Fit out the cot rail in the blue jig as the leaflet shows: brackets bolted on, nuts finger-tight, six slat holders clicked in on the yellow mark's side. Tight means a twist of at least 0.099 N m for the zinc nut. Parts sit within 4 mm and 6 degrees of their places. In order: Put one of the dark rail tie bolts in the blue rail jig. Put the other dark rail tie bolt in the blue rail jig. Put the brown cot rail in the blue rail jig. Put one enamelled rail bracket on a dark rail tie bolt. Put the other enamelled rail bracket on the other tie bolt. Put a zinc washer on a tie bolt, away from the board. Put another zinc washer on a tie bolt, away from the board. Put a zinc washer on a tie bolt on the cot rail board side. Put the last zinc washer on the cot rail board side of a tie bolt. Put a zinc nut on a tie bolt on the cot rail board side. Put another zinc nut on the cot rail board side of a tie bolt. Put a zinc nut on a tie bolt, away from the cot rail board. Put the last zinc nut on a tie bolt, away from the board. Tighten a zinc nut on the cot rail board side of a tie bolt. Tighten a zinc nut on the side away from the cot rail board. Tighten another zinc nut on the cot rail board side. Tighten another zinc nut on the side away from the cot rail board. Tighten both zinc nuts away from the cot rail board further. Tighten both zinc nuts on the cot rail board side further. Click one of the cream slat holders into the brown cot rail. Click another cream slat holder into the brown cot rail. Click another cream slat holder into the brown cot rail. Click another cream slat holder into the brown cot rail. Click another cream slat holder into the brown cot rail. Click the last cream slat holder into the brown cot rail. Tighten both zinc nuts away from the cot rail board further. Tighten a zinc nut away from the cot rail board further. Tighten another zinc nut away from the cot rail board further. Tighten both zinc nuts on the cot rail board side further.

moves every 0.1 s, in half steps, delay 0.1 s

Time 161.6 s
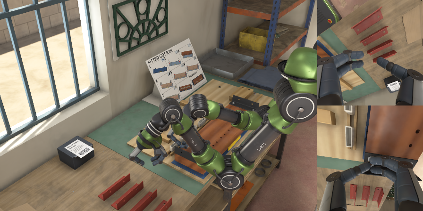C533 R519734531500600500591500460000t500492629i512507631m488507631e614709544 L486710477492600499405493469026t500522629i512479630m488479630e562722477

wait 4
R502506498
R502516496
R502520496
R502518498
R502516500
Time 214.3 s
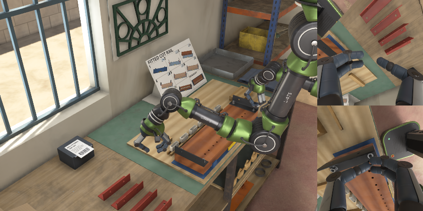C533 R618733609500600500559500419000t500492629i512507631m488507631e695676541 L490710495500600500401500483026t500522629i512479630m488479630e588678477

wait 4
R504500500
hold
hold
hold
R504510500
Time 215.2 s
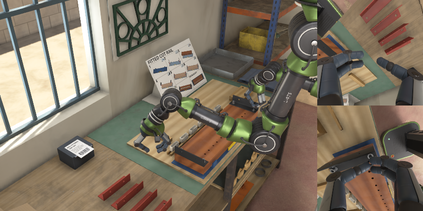C533 R618733609500600500559500420000t500492629i512507631m488507631e695676541 L490710495500600500401500483026t500522629i512479630m488479630e588678477

R506520503
R508524503
R504520502
R504516500
R502514498
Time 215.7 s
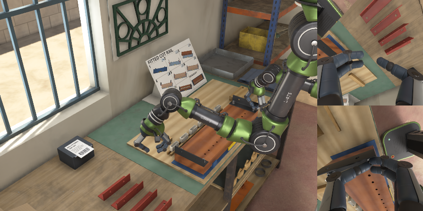C533 R618737610500600500559500420000t500492629i512507631m488507631e695676541 L490710495500600500401500483026t500522629i512479630m488479630e588678477

R502510500
hold
hold
hold
hold
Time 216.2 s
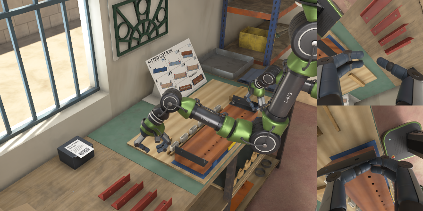C533 R618738610500600500559500420000t500492629i512508631m488507631e695676541 L490710495500600500401500483026t500522629i512479630m488479630e588678477

Rt500504497i500496498m500497499
Rt500499500i500499500m500499500
Rt500498500i500501500m500501500
Rt500497500i500503500m500503500
Rt500495501i500505500m500505500
Rt500490502i500509500m500509500
Rt500489501
Rt500493500i500505499m500505499
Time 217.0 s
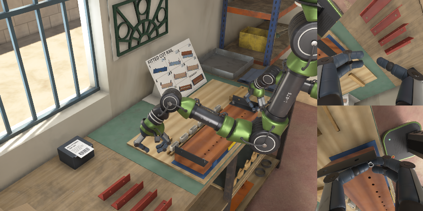C533 R618739610500600500559500420007t500487629i512512631m488512631e695676541 L490710495500600500401500483026t500522629i512479630m488479630e588678477

Rt500496500
hold
R502492498
R502476500
R502464500
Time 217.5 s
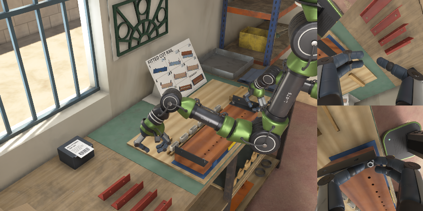C533 R618738610500600500559500420019t500480629i512517630m488517630e695676541 L490710495500600500401500483026t500522629i512479630m488479630e588678477

R502456500t500502500
R502464498
hold
hold
hold
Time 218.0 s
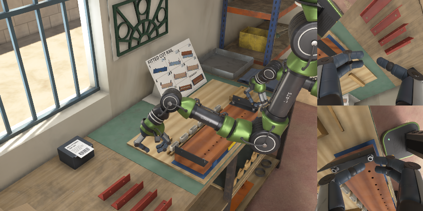C533 R618731610500600500559500419018t500481629i512517630m488517630e695676540 L490710495500600500401500483026t500522629i512479630m488479630e588678477

hold
Lt500502503i500498503m500498503
Lt500514512i500487511m500487511
Lt500533517i500468517m500468517
Lt500545514i500459514m500459514
Lt500539506i500463507m500463507
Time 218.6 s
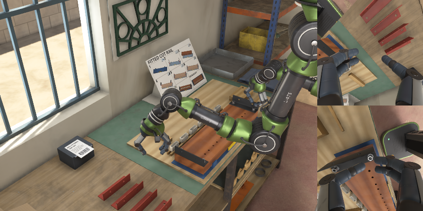C533 R618731610500600500559500420018t500482629i512517630m488517630e695676541 L490710495500600500401500483066t500543644i512459645m488460645e588678477

hold
Lt500510498i500487498m500487498
hold
Lm500496499
Rt500498503i500502503m500502503
Rt500486512i500514511m500514511
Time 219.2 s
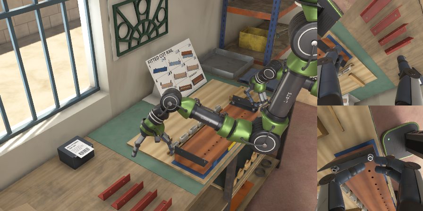C533 R618731610500600500559500420018t500482629i512517630m488517630e695676541 L490710495500600500401500483126t500575646i512427647m488427647e588678477

Rt500465518i500535518m500535518
Rt500452514i500545514m500545514
Rt500458505i500540506m500540506
Rt500474499
Rt500486497i500515498m500515498
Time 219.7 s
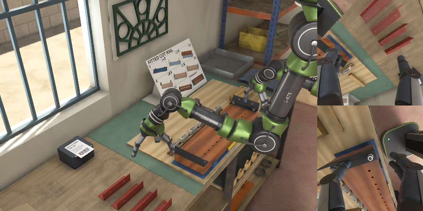C533 R618731610500600500559500420104t500437648i512559649m488559649e695676541 L490710495500600500401500483126t500575646i512427647m488426647e588678477

Rt500491498
Rt500492497
R502494502 L502494500
R504480502e500482500 L502480500e498482500
R504462502e500464500 L502462500e498464500
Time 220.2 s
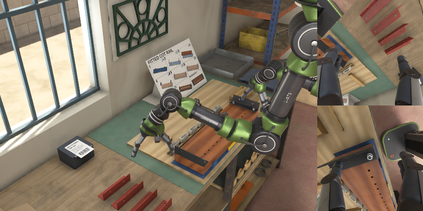C533 R618731610500600500560500420126t500423645i512574647m488574647e695676540 L490710495500600500401500483126t500575646i512427647m488426647e588678477

R504446500t500499500e500450500 L502444500e498448502
R502440500t500501501e500446500 L504438498e496446502
R502442498t500504502e500446500 L504440498e498446502
R502452498e500446500 L502452498e500446500
R502470498e500462500 L502472500e500462500
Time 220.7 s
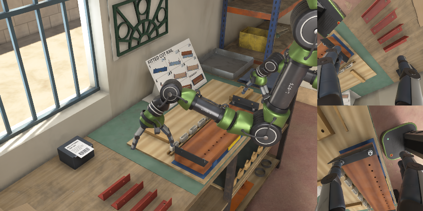C533 R618721610500600500559500420126t500422645i512574647m488574647e695667540 L490700495500600500401500483126t500575646i512427647m488426647e587669477

L502488500
R502498500
hold
hold
R487498488500510502500 L507506505498492500500
R471498475500520504500 L517516514498480502500
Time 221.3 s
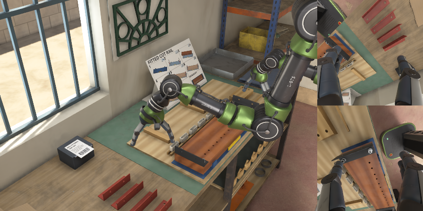C533 R618717610500600500559500420126t500425646i512574647m488574647e695662540 L490696495500600500401500483126t500575646i512427647m488426647e588664477

R451498456499534506500 L525530525496466504500
R436498446499546508500 L532540534495454506500
R419498432499558510500 L539550543495442506500
R406500423497568510500 L545558549495434507500
R395500414495574511500 L548562554495430509500
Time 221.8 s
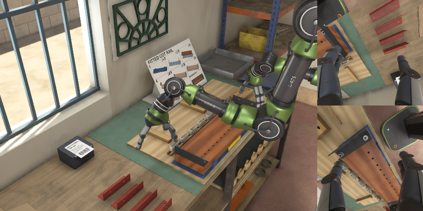C533 R608717601496600500537501407126t500425646i512574647m488574647e695663549 L495703501498600497409497459126t500575646i512427647m488426647e590665478

R390498409495578511500 L548566554497430510500
R388498407492578513500 L547572550497436510500
R388498407491578511500 L543578545497446508500
R392504409489576511500 L534578534497466506500
R399516414489574505500 L525572525500482502500
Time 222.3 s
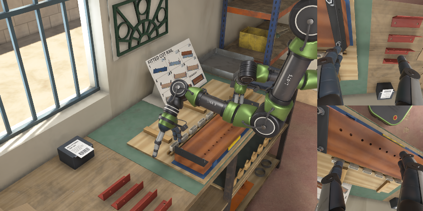C533 R585718582488599501483498402126t500425646i512574647m488574647e675666558 L504718512494600492439490422126t500575646i512427647m488426647e590665482

R416548428491562495500 L515550514
R434576446494550483500 L507526507
R456588465495534477500
R472580477497524477500
R487552488
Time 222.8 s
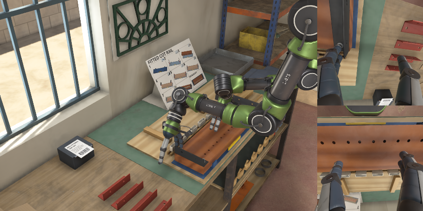C533 R567729568493600501443497418126t500425646i512574647m488574647e647662557 L507728515494599491445489417126t500575646i512427647m488426647e590664483

hold
R504506498
hold
R504500500500500500500
hold
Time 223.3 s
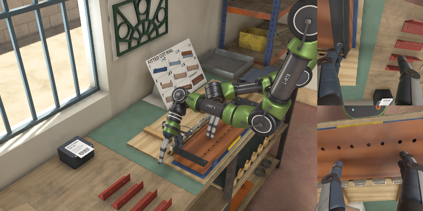C533 R566735566499600500438500422126t500425646i512574647m488574647e640660557 L507728515494599492445490417126t500575646i512427647m488426647e590664483

R500498500 L502498500
R502502500
R502512500
R502520500498500498500
R502524500
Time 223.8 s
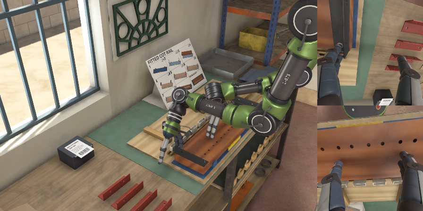C533 R566736566500600500438500422126t500425646i512574647m488574647e639660557 L507728515494599492445490417126t500575646i512427647m488426647e590664483

R502520500
hold
R504512500t500501500
Rt500502500i500499500m500499500
hold
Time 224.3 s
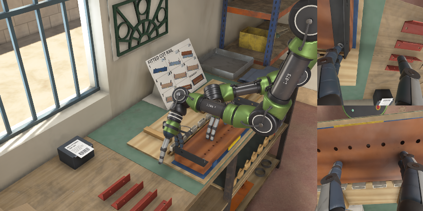C533 R565738566500600499438500422126t500424645i512575647m488575647e637659557 L508728515494599492445490417126t500575646i512427647m488426647e590664483

hold
Li500493497
Rt500503502 Li500482491
Ri500498501m500498501 Li500476486
Li500478486
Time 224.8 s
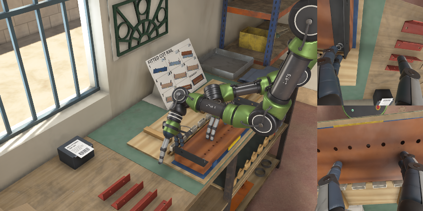C533 R565739566500600499438499422126t500424645i512575646m488575646e637659557 L508728515494599492445490417126t500575646i512416642m488426647e589664484

Rt500504502 Li500484488
hold
hold
Rm500497502
Rt500504502i500497501
hold
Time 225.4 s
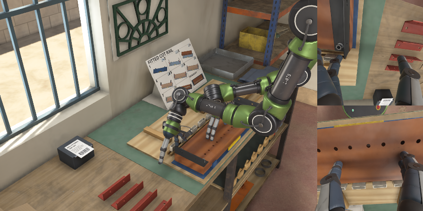C533 R565738566500600499438500422126t500424645i512575646m488575647e637659557 L508728515494599492445490417126t500575646i512397628m488426647e590664483

hold
Rt500505501m500497501
hold
L502500502
Rt500505502
Rm500496501
Ri500497502
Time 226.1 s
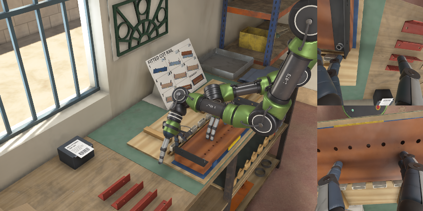C533 R565738566500600499438499422126t500424645i512574646m488575646e638659557 L508728515494599492445490417126t500575646i512397628m488426647e589664484

L500498500
Rt500506503
Rm500496502
L504500500500496502500
Ri500496501 L510502497502486502500
L519506494502474502500
L527510491504462504500
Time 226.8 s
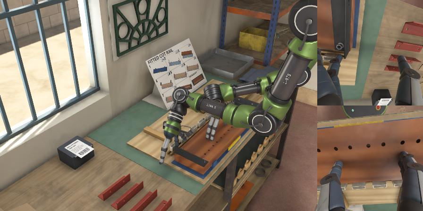C533 R565738566500600499438500422126t500424645i512574647m488574646e637659557 L508728515493599492449490415126t500575646i512397628m488426647e590664484

L533512490504452504500
Rm500495502 L538512488504448504500
Rt500506503 L536516488504450504500
L527524489502460502500
Rt500507503 L523528495502474502500
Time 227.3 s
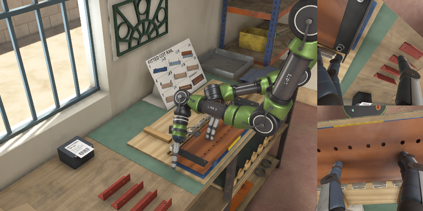C533 R565738566500600499438500422126t500424646i512574646m488574646e637659557 L515731513493599492481491402126t500575646i512397628m488426647e590664483

Rt500507502 L520524502500486500500
L515516508500504500500
Ri500496502 L503508512498522498500
L495502511496538496500
L493500509496546496500
